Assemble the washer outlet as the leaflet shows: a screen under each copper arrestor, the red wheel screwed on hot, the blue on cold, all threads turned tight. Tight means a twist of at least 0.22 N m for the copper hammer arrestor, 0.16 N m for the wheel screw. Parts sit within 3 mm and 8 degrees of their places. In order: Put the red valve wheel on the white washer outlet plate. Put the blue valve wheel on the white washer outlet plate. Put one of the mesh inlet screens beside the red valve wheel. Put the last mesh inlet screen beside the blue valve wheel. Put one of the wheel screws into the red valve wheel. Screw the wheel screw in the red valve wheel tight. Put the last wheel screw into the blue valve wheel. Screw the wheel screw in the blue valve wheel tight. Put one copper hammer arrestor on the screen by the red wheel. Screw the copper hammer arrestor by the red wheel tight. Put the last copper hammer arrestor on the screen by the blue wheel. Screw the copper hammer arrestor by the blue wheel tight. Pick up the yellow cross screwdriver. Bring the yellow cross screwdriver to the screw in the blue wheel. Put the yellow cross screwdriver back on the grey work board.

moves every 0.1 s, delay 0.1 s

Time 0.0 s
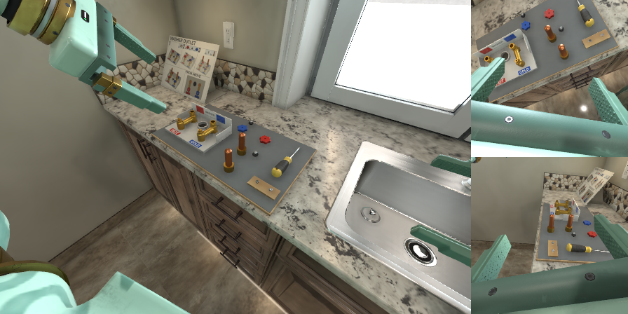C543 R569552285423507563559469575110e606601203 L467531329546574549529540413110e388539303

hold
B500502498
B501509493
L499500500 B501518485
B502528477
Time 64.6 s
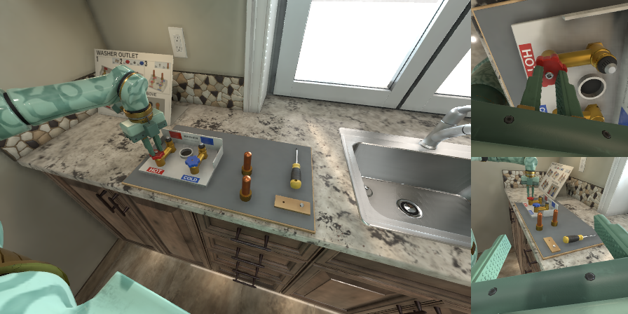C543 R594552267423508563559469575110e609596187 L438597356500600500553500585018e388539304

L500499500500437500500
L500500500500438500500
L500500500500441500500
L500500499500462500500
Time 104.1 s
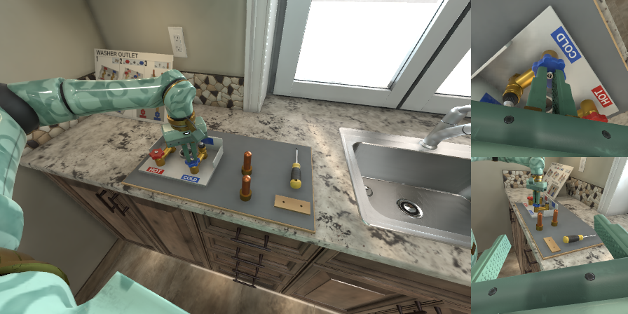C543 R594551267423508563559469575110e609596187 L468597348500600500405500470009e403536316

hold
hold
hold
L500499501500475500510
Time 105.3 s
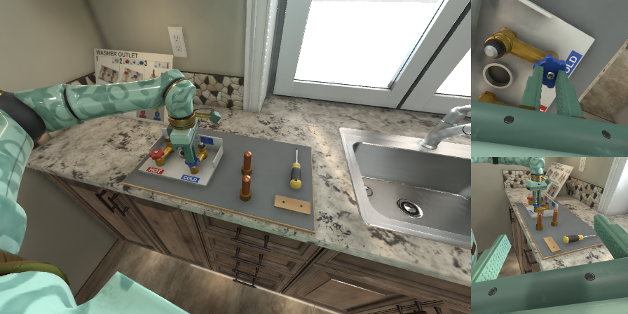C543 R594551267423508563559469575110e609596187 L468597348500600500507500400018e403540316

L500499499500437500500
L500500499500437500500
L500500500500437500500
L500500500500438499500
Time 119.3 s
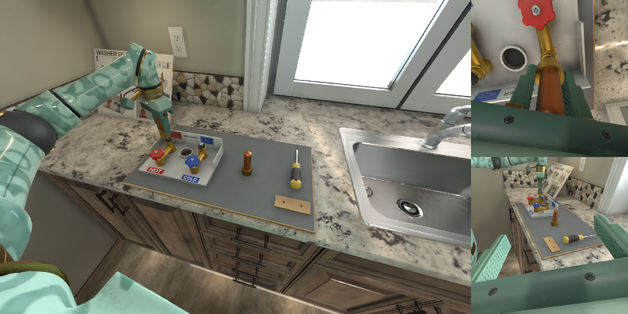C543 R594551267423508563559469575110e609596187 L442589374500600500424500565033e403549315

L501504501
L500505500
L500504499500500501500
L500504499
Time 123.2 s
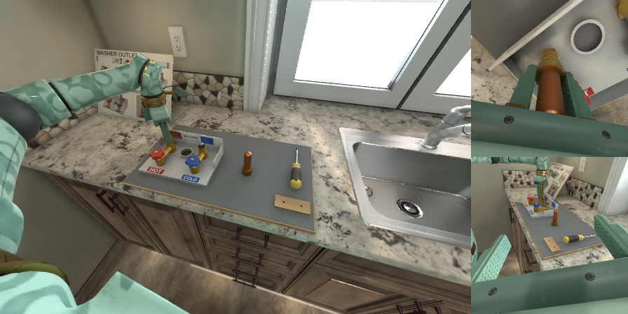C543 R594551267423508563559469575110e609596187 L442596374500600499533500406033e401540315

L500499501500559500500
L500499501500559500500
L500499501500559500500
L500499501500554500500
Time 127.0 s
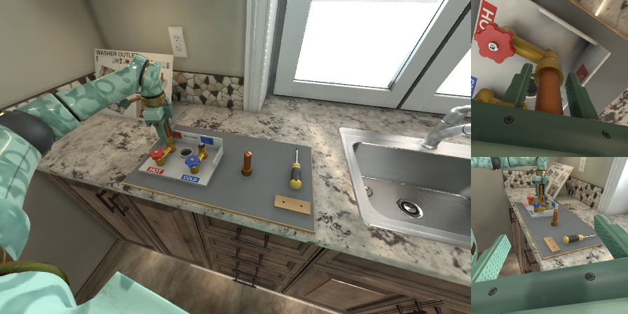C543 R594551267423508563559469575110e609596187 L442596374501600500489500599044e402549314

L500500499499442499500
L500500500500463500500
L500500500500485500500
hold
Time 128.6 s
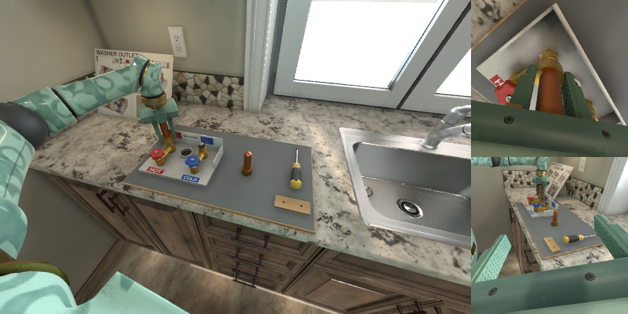C543 R594551267423508563559469575110e609596187 L442596374500600500595500532033e402545315

L500498500501563500500
L500498500501562500500
L500498500501562500500
L500498500501563500500
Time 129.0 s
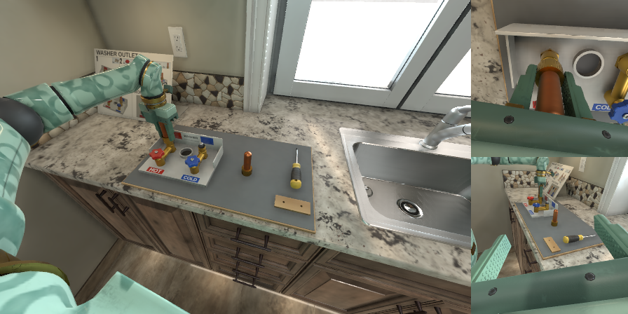C543 R594551267423508563559469575110e609596187 L442596374500600500584500446033e401542315

L500498500501563500500
L500498500501562500500
L500498500501563500500
L500498500501563500500
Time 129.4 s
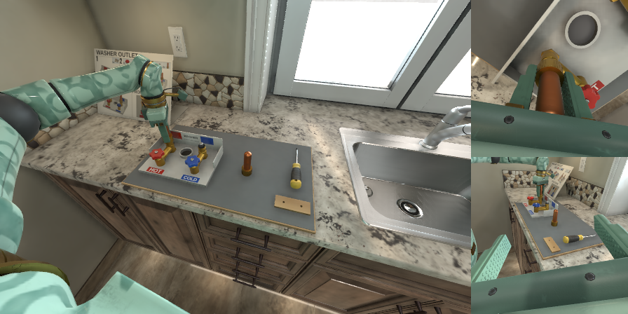C543 R594551267423508563559469575110e609596187 L442596374500600499511499401033e401540315

L500498500501563500500
L500498500501563500500
L500498500502559500500
L500498500502538500500
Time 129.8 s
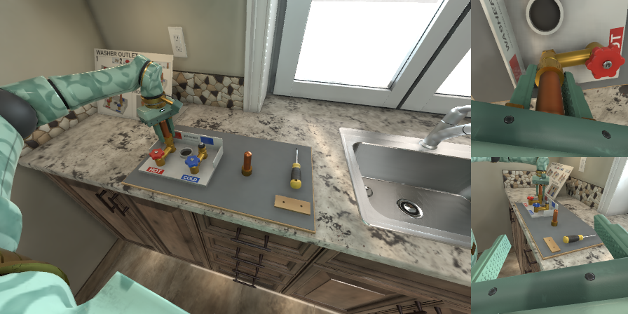C543 R594551267423508563559469575110e609596187 L442596374500600499429500429033e401538315

L500498500501515500500
hold
hold
L500498500501475500511
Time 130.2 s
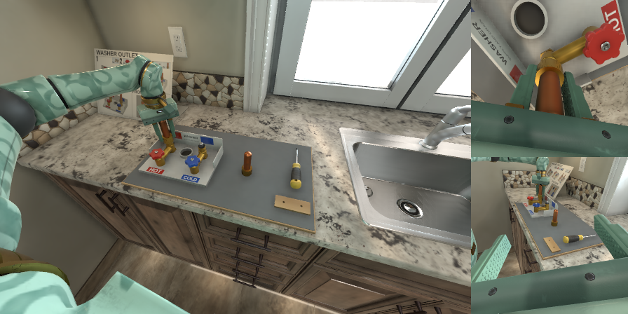C543 R594551267423508563559469575110e609596187 L442596374500600500415500448033e401537315

L500498500501450499500
L499499500500438499500
L499500499499438499500
L500500499499437500500
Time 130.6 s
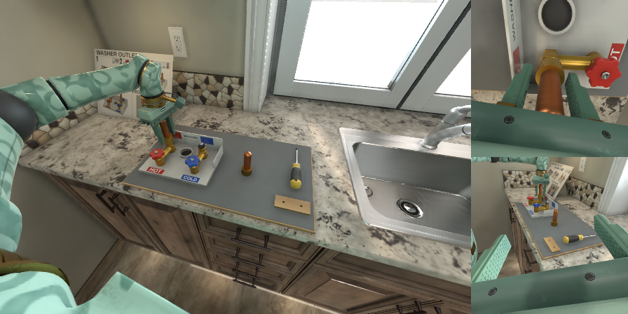C543 R594552267423508563559469575110e609596187 L442596374501600500466500406044e401539315

L500500499500437500500
L500500500500437500500
L500500500500438499500
L500500500500438499500
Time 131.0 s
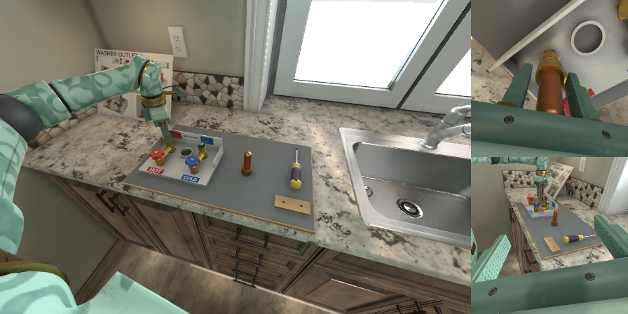C543 R594552267423508563559469575110e609596187 L442596374500600500553500415044e401541315

L500500499500437500500
L500500499500437500500
L500499499500437500500
L499500500500438499500
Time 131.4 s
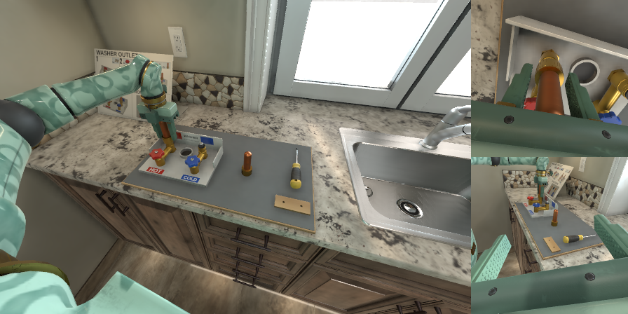C543 R594552267423508563559469575110e609596187 L442596374500600500599500488044e401543315

L500500499500437499500
L500500499499437500500
L500499500499437500500
L500500500500437500500
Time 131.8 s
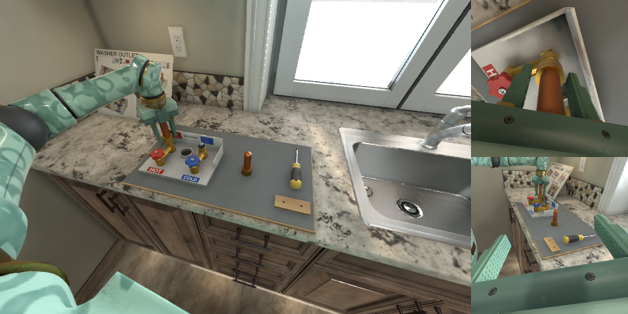C543 R594551267423508563559469575110e609596187 L442596374500600500571500570044e401546314

L500500500500437500500
L500500499500438499500
L500499499500437499500
L500499499500438500500
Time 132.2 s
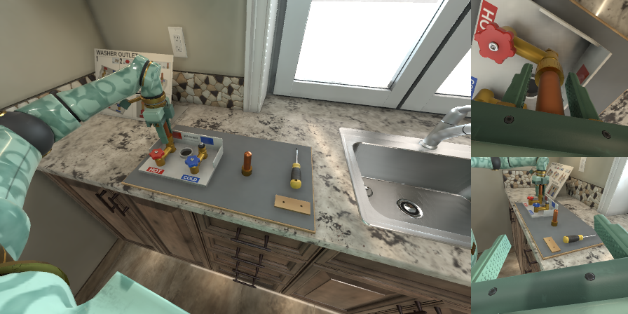C543 R594551267423508563559469575110e609596187 L442596374501600501490499599044e402549314

L500500500499441500500
L500500500500462500500
L500500500500485500500
hold
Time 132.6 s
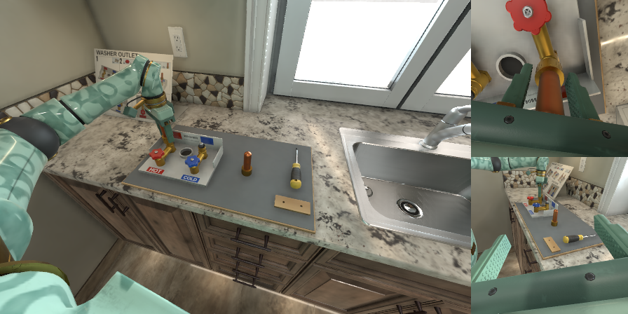C543 R594552267423508563559469575110e609596187 L442596374500600501430500571044e403552314

hold
L500499499500525500460
L499499499500550500460
L499499500500562500466
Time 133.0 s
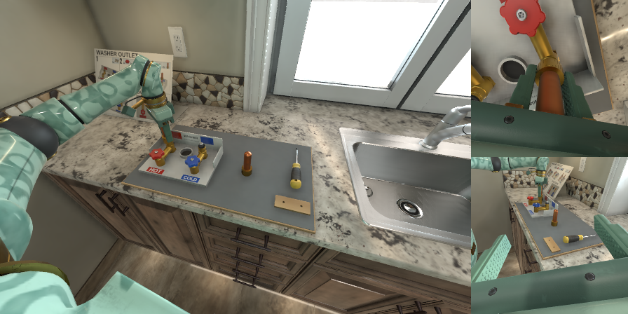C543 R594551267423508563559469575110e609596187 L442596374500600500447500585034e403551314

L500499500501563500500
L500499500501563500500
L500499500501563501500
L500499500501563501500
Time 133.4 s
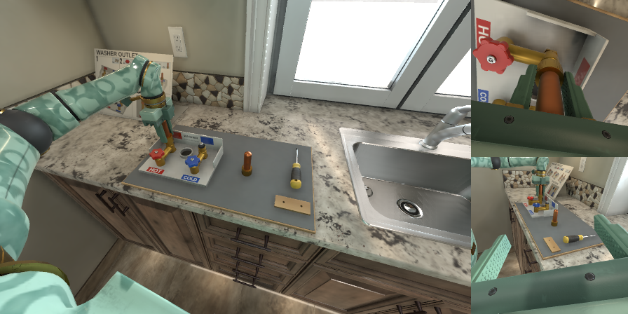C543 R594551267423508563559469575110e609596187 L442596374501600500533500594033e402548314

L500499500501563501500
L500499500501563500500
L500499500501560500500
L500499500501546500500
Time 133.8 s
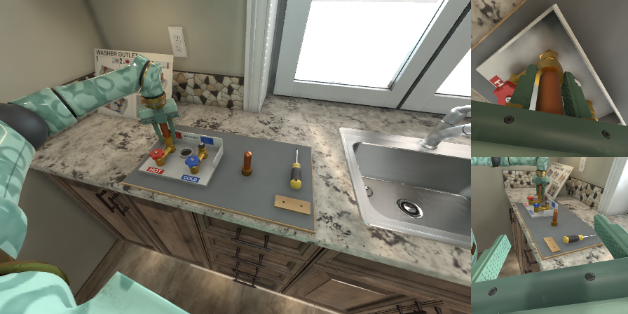C543 R594551267423508563559469575110e609596187 L442596374500600500595500532033e402545315

L500499500501531500500
L500499500501523500500
L500499500501521500500
L499499500500520500500
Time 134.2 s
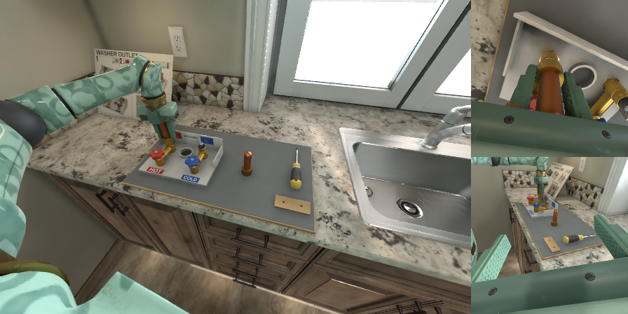C543 R594551267423508563559469575110e609596187 L442596374500600500599500488033e401543315

L499499500500523500500
L499499500501537500500
L499499500501552500500
L499499500501561501500
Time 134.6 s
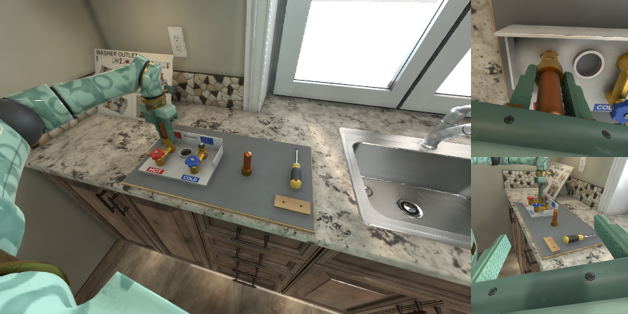C543 R594552267423508563559469575110e609596187 L442596374501600500584500446033e401543314

L499499500501563501500
L499499500501563501500
L499499500501562501500
L499499500501562501500
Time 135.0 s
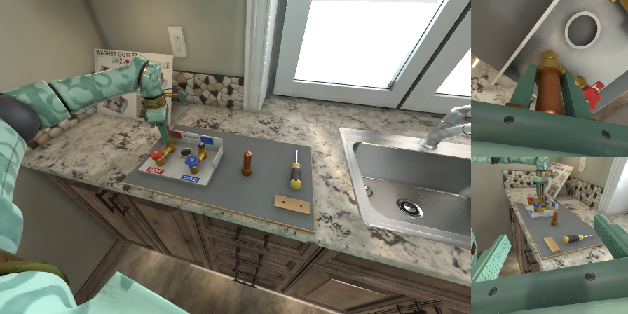C543 R594552267423508563559469575110e609596187 L442597374501600500510499401033e401540314

L499499500502563501500
L499499500502563501500
L499499501502559501500
L499499501501538501500
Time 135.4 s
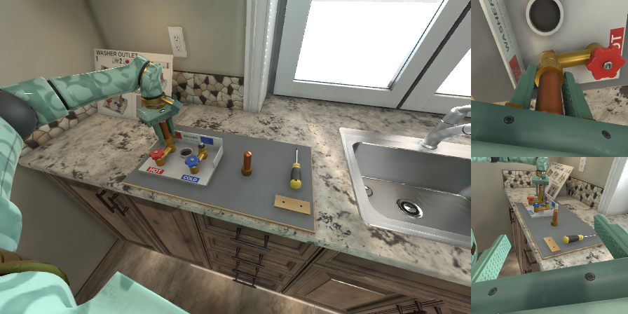C543 R594552267423508563559469575110e609596187 L442597374501600500429500430033e401538315

hold
L499498501501502500500
hold
L500500500500500500500
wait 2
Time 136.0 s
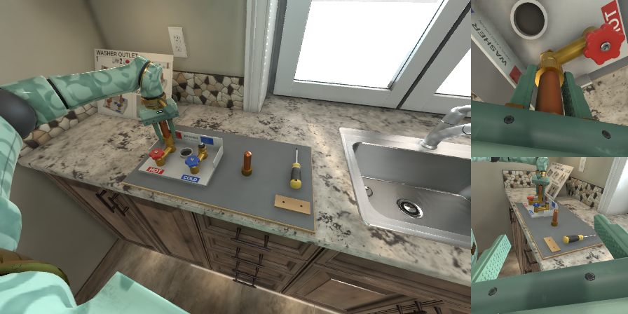C543 R594551267423508563559469575110e609596187 L442597374500600500415500448033e401538315

hold
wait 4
L500500500500496500511
L500499500501476500500
L499499501501454500500
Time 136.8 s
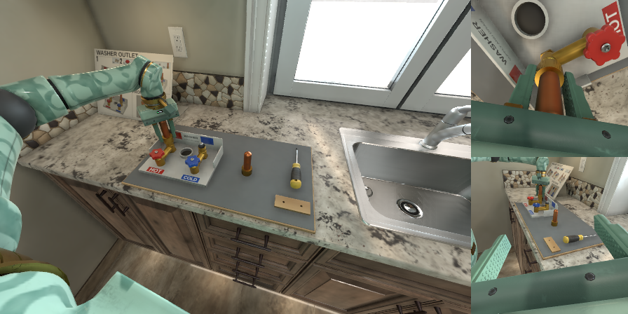C543 R594551267423508563559469575110e609596187 L442597374500600500418500443044e401538315

L499499500500443500500
L500499500500440499500
L500500499500440499500
L500500499500441499500
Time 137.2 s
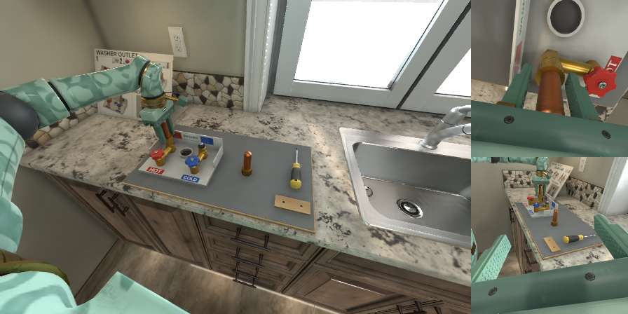C543 R594551267423508563559469575110e609596187 L442596374500600500484500401044e401539315

L500499499500440499500
L500499500500440499500
L500500500499440500500
L500500500499441500500
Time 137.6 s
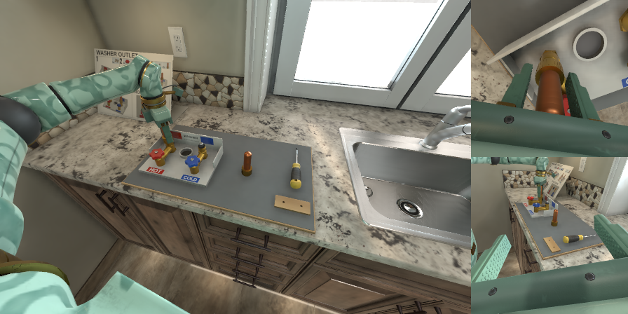C543 R594551267423508563559469575110e609596187 L442596374501600501564500423044e401542314

L500500499500440500500
L499499499500441500500
L499499499500440499500
L500500500500441499500
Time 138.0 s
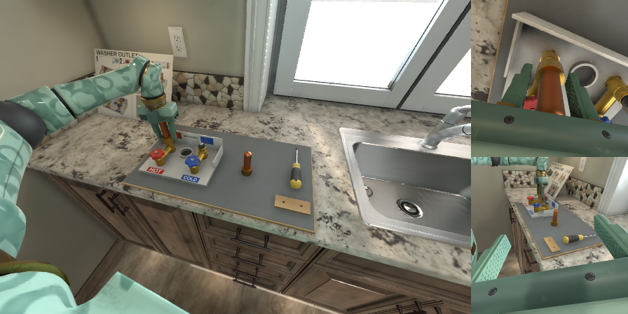C543 R594551267423508563559469575110e609596187 L442596374500600500600500498044e401544315

L500500500500440500500
L500500500500440500500
L500500499500440500500
L500500499499441499500
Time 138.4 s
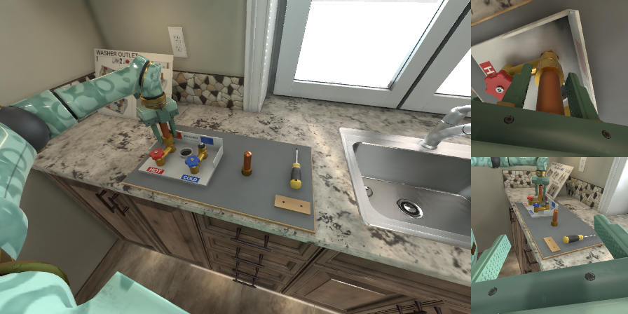C543 R594552267423508563559469575110e609596187 L442596374500600501567499574044e401546314

L500500499499441499500
L500500500500441500500
L500500500500440500500
L500500499500440500500
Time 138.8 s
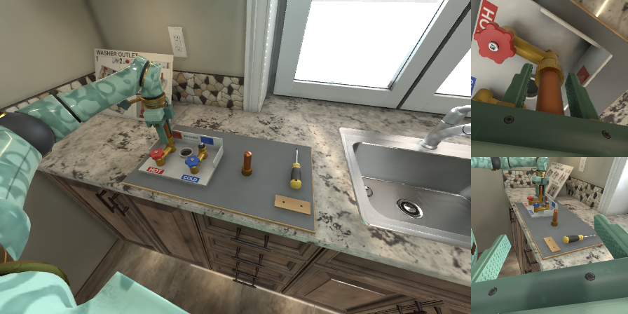C543 R594551267423508563559469575110e609596187 L442596374500600500488500599044e402549314

L500500499499440499500
L500500500499444499500
L500499500500464500500
hold
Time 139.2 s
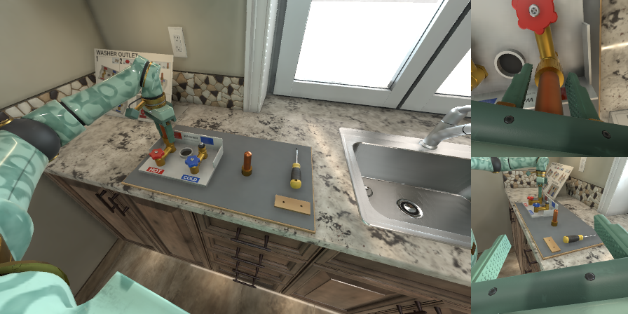C543 R594551267423508563559469575110e609596187 L442596374501600500420501560044e403552314

L500500499500498500500
hold
L499500500500504500460
L500499500500522500460
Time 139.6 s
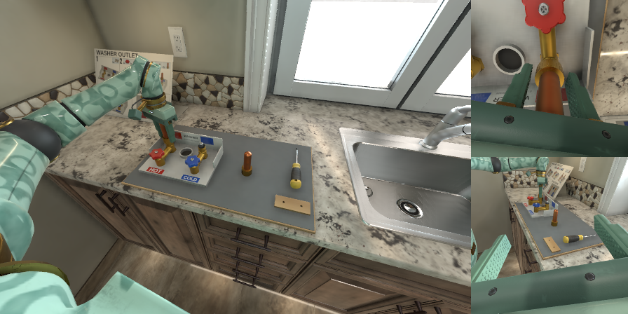C543 R594551267423508563559469575110e609596187 L442596374501600500417500556044e403553314

L500499500500542500466
L500499500501552500500
L500499500501554500500
L500499500501555501500
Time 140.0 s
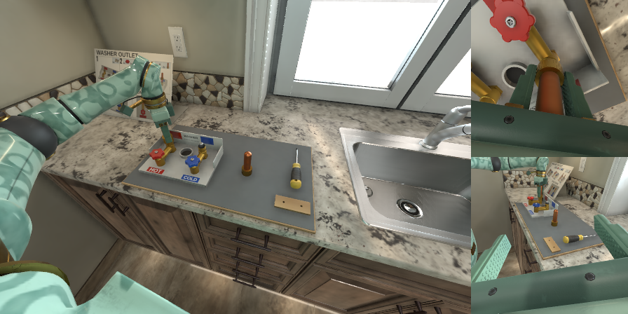C543 R594551267423508563559469575110e609596187 L442597374501600500462500592034e402551314

L500499500501555501500
L500499500501555501500
L500499500501554500500
L500499500501555500500
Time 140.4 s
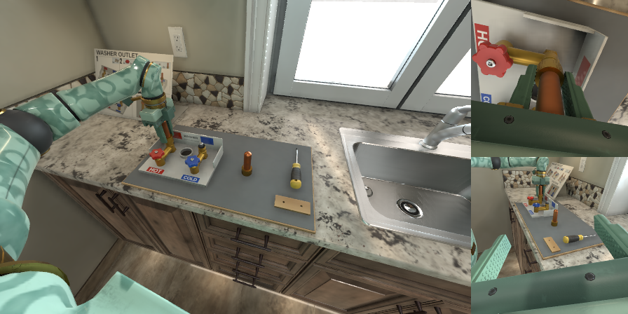C543 R594551267423508563559469575110e609596187 L442597374500600500538500592034e402548315

L500499500501555500500
L500499500501555500500
L500499500501554500500
L500499500501554500500
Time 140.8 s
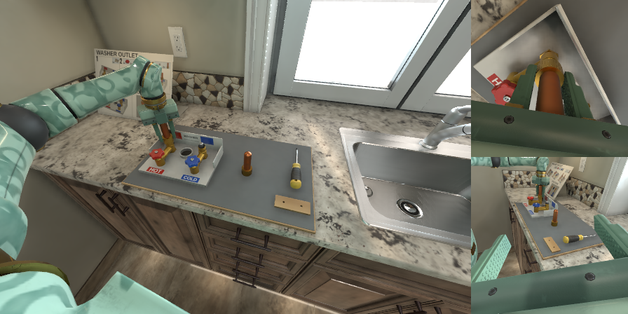C543 R594551267423508563559469575110e609596187 L442597374500600500592500539034e402545315

L500499500501555500500
L500499500501555500500
L500499500501554501500
L500499500501554501500
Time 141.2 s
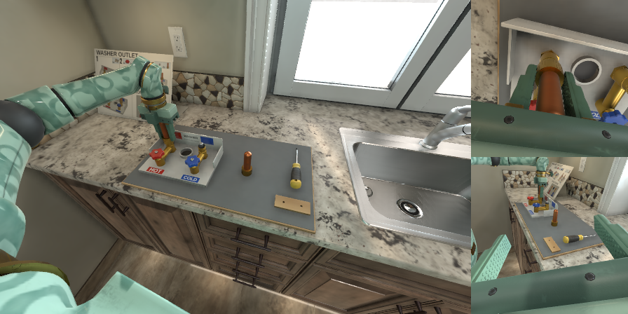C543 R594551267423508563559469575110e609596187 L442597374501600500593499462034e401543314

L499499500501555501500
L499499500501554501500
L499499500501555501500
L500498500501555501500
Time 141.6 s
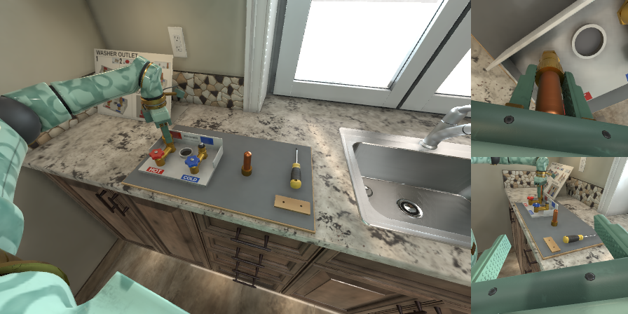C543 R594552267423508563559469575110e609596187 L442597374501600500539500408034e401541314

L500498500501553501500
L500498500501543500500
L500498500500533500500
L499498500500527500500
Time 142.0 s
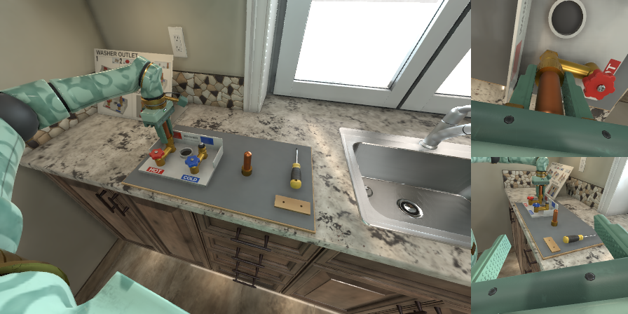C543 R594551267423508563559469575110e609596187 L442597374501600500473500404034e401540314

L500500500500497500500
hold
hold
hold
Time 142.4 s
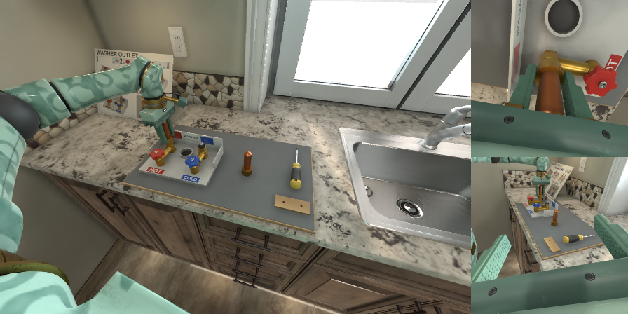C543 R594551267423508563559469575110e609596187 L442597374500600500471500404034e401540315

hold
L500499500501506500500
L500499500501511500500
L500499500500510500500
hold
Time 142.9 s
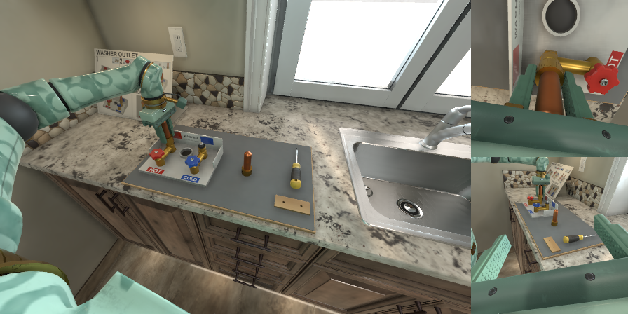C543 R594551267423508563559469575110e609596187 L442597374500600500464500407034e401539315

hold
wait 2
L500499500500502500521
hold
hold
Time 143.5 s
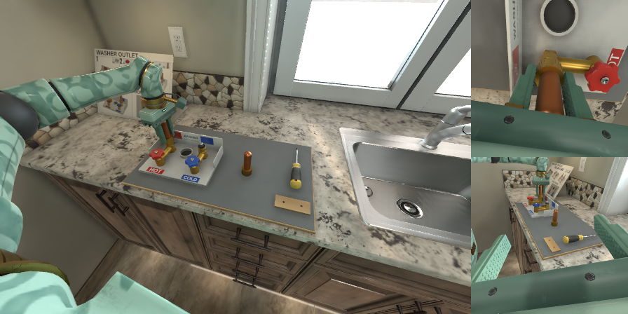C543 R594551267423508563559469575110e609596187 L442597374501600500462500408038e401539315

L500500500500500500500
hold
hold
L500496499
L500489499
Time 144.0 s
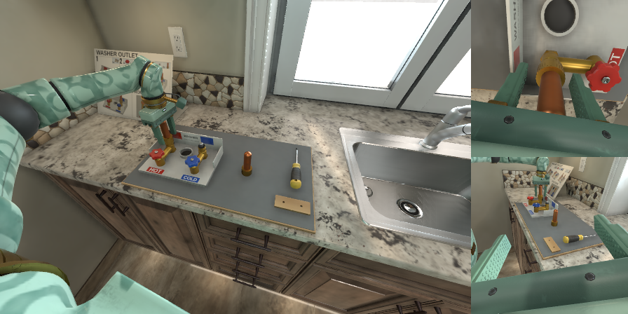C543 R594551267423508563559469575110e609596187 L442597374501600500461500408055e401539315

L506484497500496500500
L519482492500490500500
L535483487500482500500
L548487482500473500500
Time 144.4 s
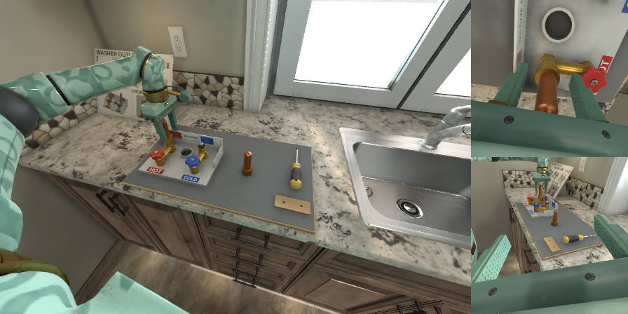C543 R594551267423508563559469575110e609596187 L448590372501600500470500405055e402537315

L556491480500465500500
L558493478500460499500
L559494478500457499500
L559494478500455499500
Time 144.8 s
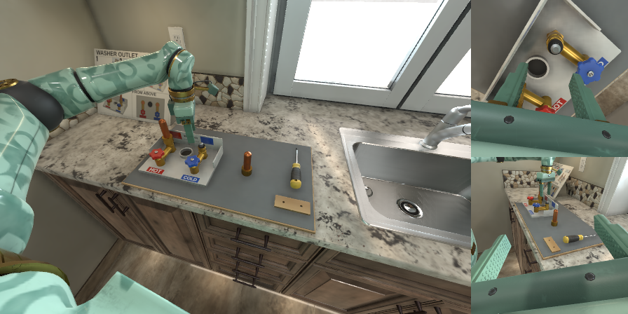C543 R594552267423508563559469575110e609596187 L470587364500600501520501402055e410537320

L559495478499455499500
L559495478499457499500
L556496478500461499500
L552497480500466500500
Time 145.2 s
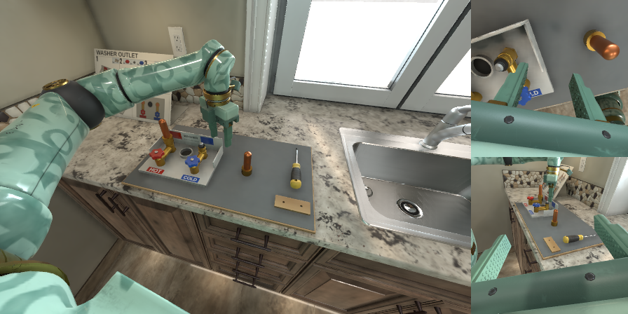C543 R594551267423508563559469575110e609596187 L495585355500600500574500432055e426540326

L544501483500474500500
L534506487500482499500
L520507492500490499500
L508504496
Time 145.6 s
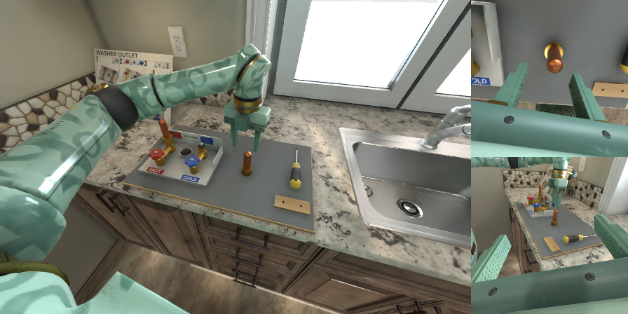C543 R594552267423508563559469575110e609596187 L511586349500600501592500461055e441542329

L501501499500499500500
hold
hold
L499510501
L499521501
